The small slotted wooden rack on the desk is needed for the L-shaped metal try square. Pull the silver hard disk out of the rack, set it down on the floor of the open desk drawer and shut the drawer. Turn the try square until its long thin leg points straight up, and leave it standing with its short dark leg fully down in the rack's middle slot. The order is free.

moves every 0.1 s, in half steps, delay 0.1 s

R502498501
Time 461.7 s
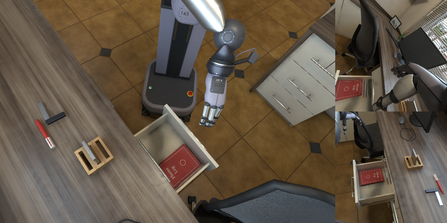C566 R545626309500600500489500401081t513490603i518589604m503590605r489590602e495564385

Rm500499500
Ri498500500m500484499r500491501
Ri496500500m500463488r500464495
Ri496500500m501453468r502447472
Ri497500500m502466463r502458456
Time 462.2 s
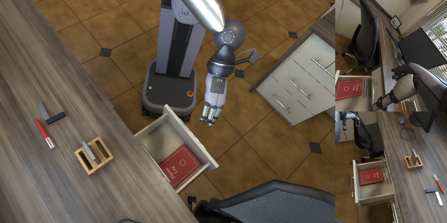C566 R545626309500600500489500401073t513490603i515589604m503561599r489564601e495564385

Rr502482465
Rr501497483
Rm500499495r500499494
Rm500500496r500500495
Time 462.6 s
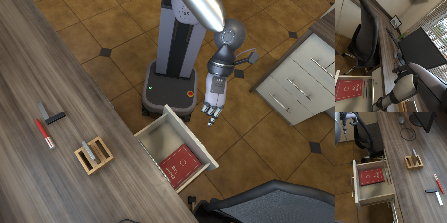C566 R545626309500600500489500401061t513489603i513589604m505537566r492534560e495564385

R489502499497496505500
R473508495495492513500
R450516493493486523500
R430522487491482531500
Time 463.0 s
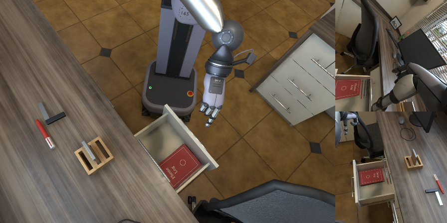C566 R542627308496600499491498400061t513489603i513589604m505537563r491534556e494564385

R418526486490478538500
R411530485489476539500
R410530484488474541500
R409530485488474541500
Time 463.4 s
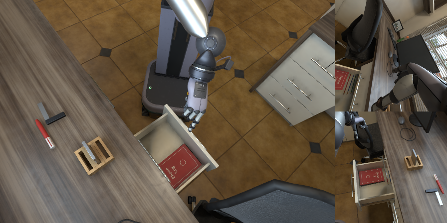C566 R528631306477597492505492400061t513489603i513589604m505537563r491534556e491564386

R409530485488474541500
R409530485488474541500
R410532484488474541500
R410530484488474541500
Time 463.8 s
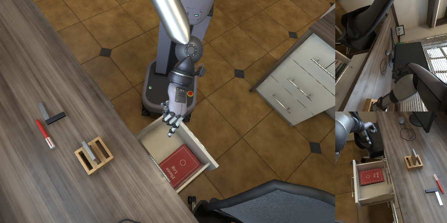C566 R512636303457588480522489403061t513489603i513589604m505537563r491534556e487563387

R407532485488474541500
R407532485488474541500
R409532485488474541500
R407532485486476542500
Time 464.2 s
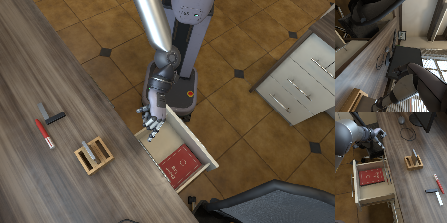C566 R496641299442575468538490408061t513489603i513589604m505537563r491534556e484564388

R409532485486474542500
R407532485486474542500
R413530486489476539500
R421528487489478535500
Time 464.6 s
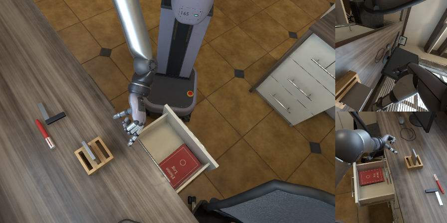C566 R481646296432557454553494415061t513489603i513589604m505537563r491534556e476568386

R436522490493482528500
R452516494494486521500
R470508496495492513500
hold
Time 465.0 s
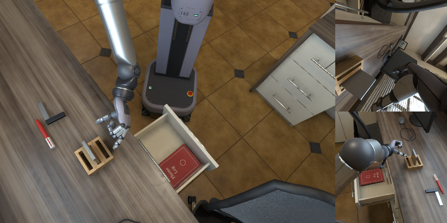C566 R470649294429544445562500421061t513489603i513589604m505537563r491534556e469574385

hold
R500498500499500502500
hold
hold
hold
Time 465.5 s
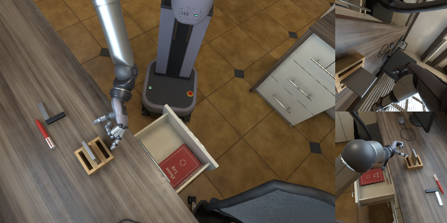C566 R469649294429542444562500422061t513489603i513589604m505537563r491534556e468575385

R504498502
hold
hold
R505496503
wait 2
R504496500
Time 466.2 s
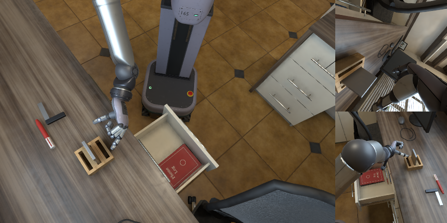C566 R469649294429542444562500422061t513489603i513589604m505537563r491534556e468575385

hold
hold
R502498501
R496508498e490512497
R488528492e484528487
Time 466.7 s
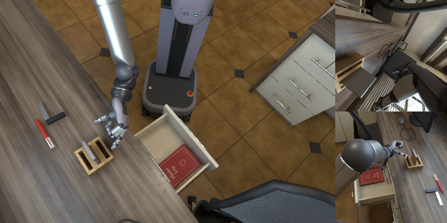C566 R469649294429542444562500422061t513489603i513589604m505537563r491534556e468574385

R479552483e480548477
R471574474
R466580470
R463574470
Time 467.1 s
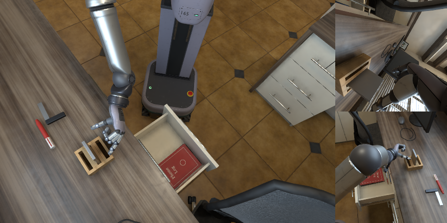C566 R465658291429542444562500422061t513489603i513589604m505537563r491534556e466580382

R465558471
R470540476
R476526481
R482518487
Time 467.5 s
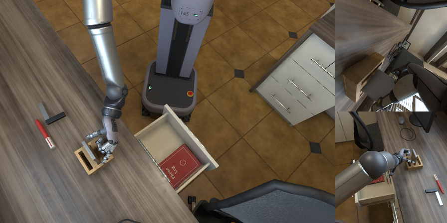C566 R460667286429542444562500422061t513489603i513589604m505537563r491534556e464591378

R488510492
hold
hold
hold
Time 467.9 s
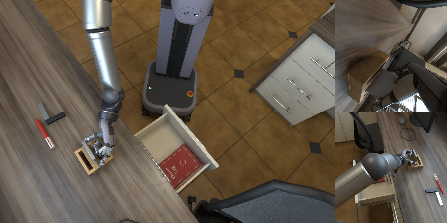C566 R457669285429542444562500422061t513489603i513589604m505537563r491534556e464594377

Rt500504501i500497501
Rt500512501i500489501
Rt500512501
Rt500506501i500494501
Rt500509501i500492501m500500499r500500499
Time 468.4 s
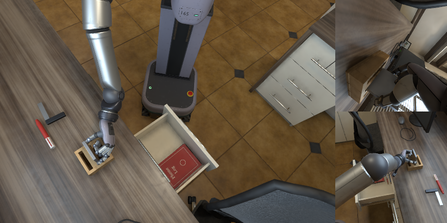C566 R457669285429542444562500422046t513499604i513579605m505537563r491534556e464594377

Rt501522501i501478501m500500497r500500497
Rt501534497i502466497
Rm500500497r500500498
Rt501534496i502466496m500500497r500500498
R502498501t502533496r500500498
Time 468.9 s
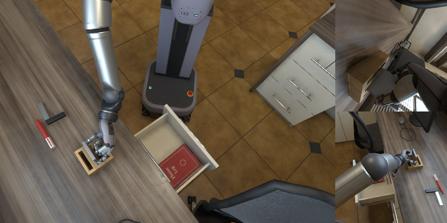C566 R457669285429542444562500422043t512501605i513577606m505537559r491534553e464594377

Rm500500497r500500498
hold
Rm500500498r500500498
Rm500500498r500501498
hold
R502490501
R502474501m500501498r500501499
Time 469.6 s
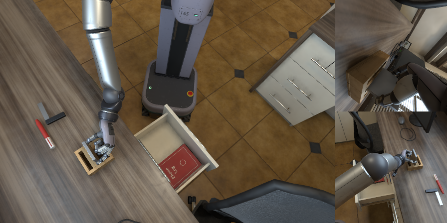C566 R457669285429542444562500422043t513501605i512577606m505537554r491535549e464594377

R504454502498500499500
R505436503e495458522
R511430505498502495500
R518434509497508492500
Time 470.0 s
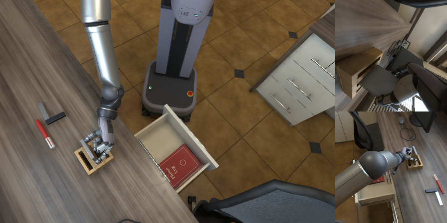C566 R458663285429542443562500422044t513501605i512577606m505538552r491536548e464590378

R527448513495512484500
R538464522493518479500
R547478526492524471500
R554488530489528468500
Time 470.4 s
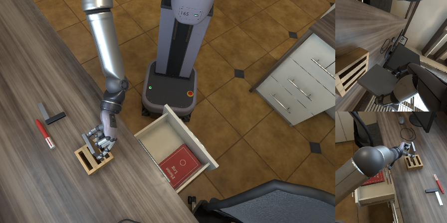C566 R462655287430547447556492418044t513501605i512577606m505538552r491536548e465583381

R560494532488530465500t500533496r500501499
R562496533488532465500e509498496
R562498533489532463500e509500496
R561498535489532463500
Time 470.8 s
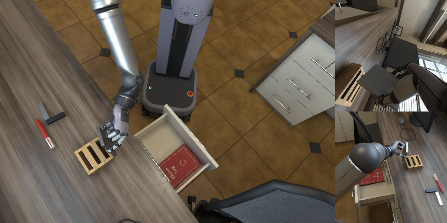C566 R471654292432558456538477411044t513501605i512577606m505538552r491536547e467581381

R563500536489530463500
R563498536489532463500
R563498534488532462500
R562498533488532462500
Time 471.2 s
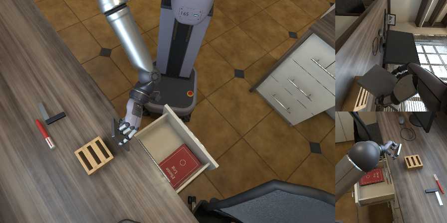C566 R481655298438569463516466408044t512501605i512577606m505538552r491536547e469581380

R561500535489530463500
R561500535489530463500
R561500535489530463500
R561500535489532463500
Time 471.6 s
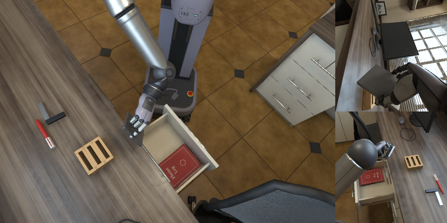C566 R491656303448579469492459409044t512501605i512577606m505538552r491536547e472582378

R561500535489532463500e513516484
R558498536489532463500
R558500536488532462500
R558500536488532462500
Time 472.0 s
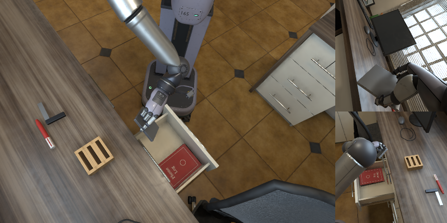C566 R501656309460587472467458416044t512501605i512577606m505538552r491536547e474584376

R561504535489530463500
R557508533489530463500
R551522532488530465500
R542540528490530466500
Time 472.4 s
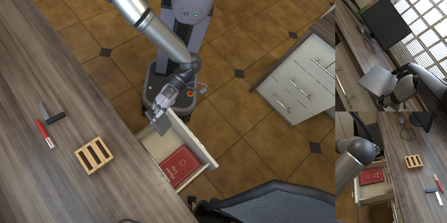C566 R511657314474592471444462426044t512501605i512577606m505538552r491536547e477586373

R532566521489528468500
R521592513491526469500
R512616508490524470500
R504630504492524471500e508594475
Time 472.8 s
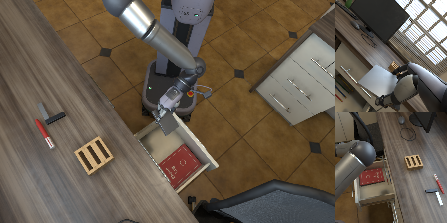C566 R516669317487594469427470439044t511501605i512577606m505538552r491536547e480593369

R501638503492524471500
R499642502492522471500
R498644504491522473500
R498644504491522473500
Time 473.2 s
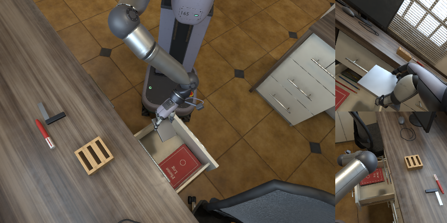C566 R517691317497594466415480451044t511501605i512577606m505538552r491536547e482609366

R497642501491522473500
R492642498490522475500
R484638492491520478500
R476636486493516479500
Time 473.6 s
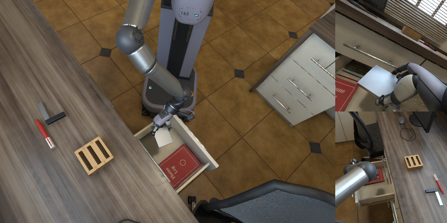C566 R516715317506592461408491463044t511501605i512577606m505538552r491536547e485626366

R469626478495512484500
R463610475497510487500
R466588474497506492500
R472564479498504495500
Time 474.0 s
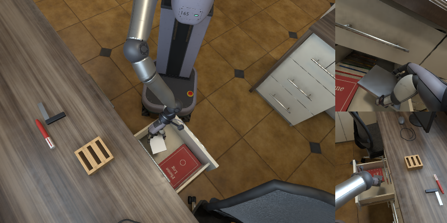C566 R512736313512590458405498470044t511501605i512577606m505538552r491536547e489641369

R482540487497502496500
R490520493
hold
Rt503533496
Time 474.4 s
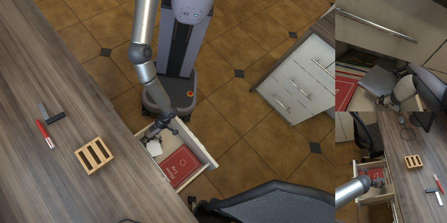C566 R508743311513589457404500471044t511501605i512577606m505538552r491536547e491648372

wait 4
R498498499
hold
hold
hold
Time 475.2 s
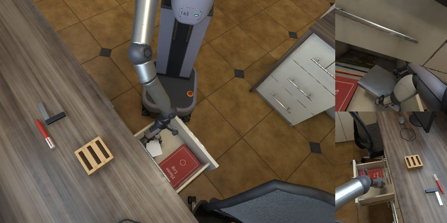C566 R508743311513589457404500471044t511501605i512577606m505538552r491536547e492648372

hold
R501502503e495508502
R501514503e495520502
R501530503e495536502
R500548500e501550503
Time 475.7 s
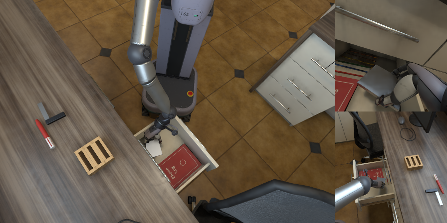C566 R508744311513589457404500471044t511501605i512577606m505538552r491536547e491649372

R500564500e509564504
R500562500e507562504
R502556501e504558502
R502550501e500552500
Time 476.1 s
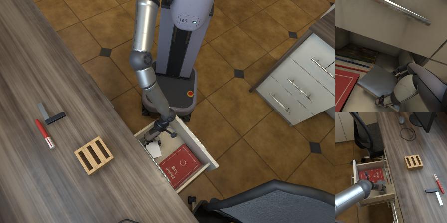C566 R508754311513589457404500471044t511501605i512577606m505538552r491536547e492659373

R502550501e500552500
R502550501e498552499
R500548500e496550498
R500538500e489542495
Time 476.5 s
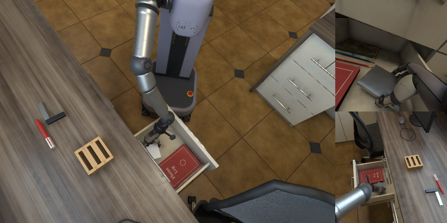C566 R508763311513589457404500471044t511501605i512577606m505538552r491536547e492667373

R500524500e491528496
hold
hold
Rt504533496
